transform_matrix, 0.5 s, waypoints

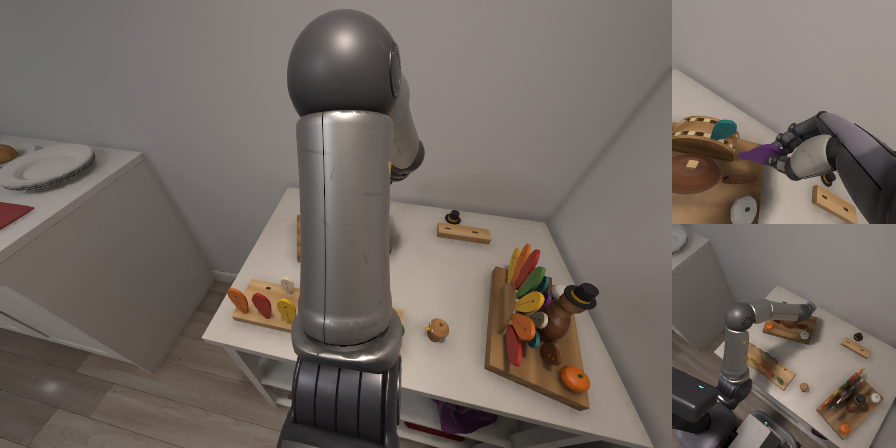R 80 -635 1040, 26 -5 -96, -13 -99 2, 1, tips 12 32 104, 19 46 105, 5 45 105, -9 36 47. Base. Head -78 45. Camera 66 -82 1455, 15 -69 -71, -98 -21 0
matrix: 0.957 -0.128 0.260 0.080 -0.119 -0.992 -0.049 -0.635 0.264 0.017 -0.964 1.040; gripper: 0.001; thumb: 0.012 0.032 0.104; index: 0.019 0.046 0.105; middle: 0.005 0.045 0.105; ring: -0.009 0.036 0.047
base: 0.000 0.000 0.000
head: -1.357 0.785

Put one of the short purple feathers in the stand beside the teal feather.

matrix: 0.907 0.262 0.330 0.096 0.256 -0.965 0.063 -0.676 0.335 0.027 -0.942 1.020; gripper: 0.000; thumb: 0.012 0.045 0.099; index: 0.018 0.039 0.102; middle: 0.004 0.037 0.101
base: 0.000 0.000 0.001
